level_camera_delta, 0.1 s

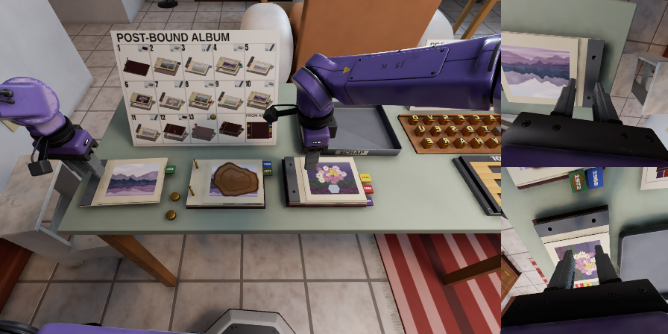R 142 458 370, 12 99 0, 0 0 100, 35. L -391 484 349, 0 100 1, -100 0 5, 30. Base. Head 4 53. Camera 545, 0 80 60, 100 0 0

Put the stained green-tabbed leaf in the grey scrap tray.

R431505507500500501500 L540494509502538499500 B500500500 E500500
